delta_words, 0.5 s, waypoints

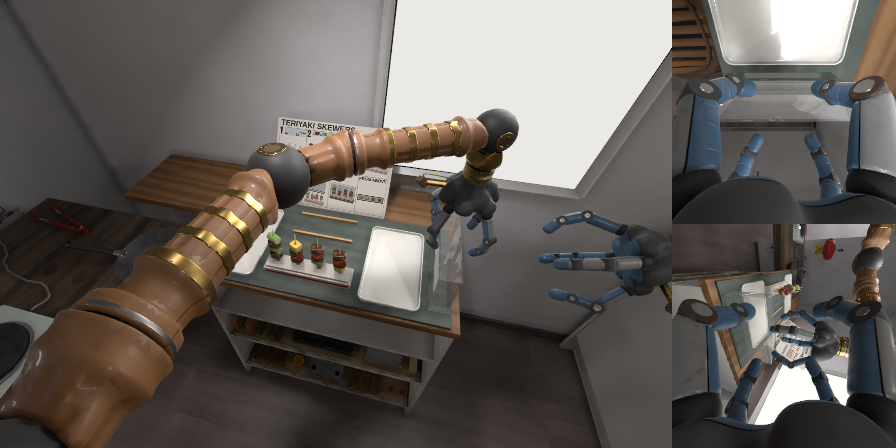R 448 499 392, -92 33 23, -5 -67 74, 112, tips 0 -66 179, 66 0 179, 0 66 178, -66 0 178. L 299 571 539, 0 100 0, -51 0 86, 108, tips 0 64 179, 64 0 178, 0 -64 179, -64 0 178. Base. Head 7 45. Camera 759, 0 71 71, 100 0 0

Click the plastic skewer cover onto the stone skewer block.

R right 0 open 1t500500500i500500500m500500500r500500500 L right 1 down 52 away 1 tipaway 0 open 1t500501500i500500500m500500500r500500500 B500500500
